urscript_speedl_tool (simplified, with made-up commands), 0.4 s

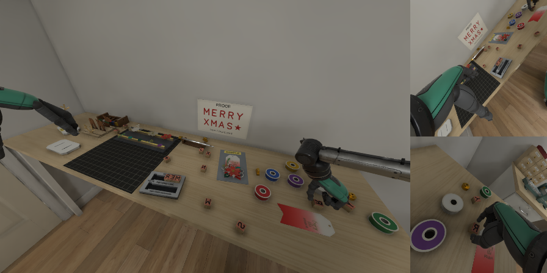R 405 441 283, 1 100 0, 93 -1 -38, 20, tips 15 22 124, 15 71 125, 7 43 74, -10 40 66, -21 39 60. L -364 175 250, 0 100 0, -63 0 -77, 96, tips 15 12 123, 21 -106 124, 4 -106 125, -13 -107 122, -28 -104 102. Base. Head -5 26. Camera 476, 1 54 84, 100 -1 0

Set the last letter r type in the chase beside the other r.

right: speedl(in_tool([0.001, -0.001, 0.015, 0.00, 0.00, 0.00]), a=5)
right: rq_move(228)
right: set_thumb([0.000, 0.012, 0.000])
right: set_index([0.000, -0.013, 0.000])
right: set_middle([0.000, 0.000, 0.000])
right: set_ring([0.000, 0.000, 0.000])
right: set_little([0.000, 0.000, 0.000])
left: speedl(in_tool([0.000, 0.000, 0.000, 0.00, 0.00, 0.00]), a=5)
left: rq_move(0)
left: set_thumb([0.000, 0.000, 0.000])
left: set_index([0.000, 0.000, 0.000])
left: set_middle([0.000, 0.000, 0.000])
left: set_ring([0.000, 0.000, 0.000])
left: set_little([0.000, 0.000, 0.000])
set_base([0.000, 0.000, 0.000])
set_head([0.00, 0.00])
